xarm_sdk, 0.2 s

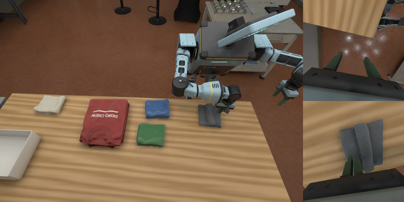R 450 -18 71, -1 -7 -100, -9 -99 7, 6. L 401 337 162, 1 -1 -100, -100 3 -1, 66. Base. Camera 1040 -453 981, -59 -3 -81, -3 100 -1
right.set_servo_cartesian([449.7, -17.9, 70.7, 176.2, 0.2, -5.2])
right.set_gripper_position(44)
left.set_servo_cartesian([401.4, 337.3, 161.8, -179.5, -0.3, -91.4])
left.set_gripper_position(506)
base.move(0.0, 0.0, 0.0)

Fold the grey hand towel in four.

right.set_servo_cartesian([448.8, -17.3, 54.3, 176.0, -0.2, -5.2])
right.set_gripper_position(61)
base.move(0.0, 0.2, 0.0)
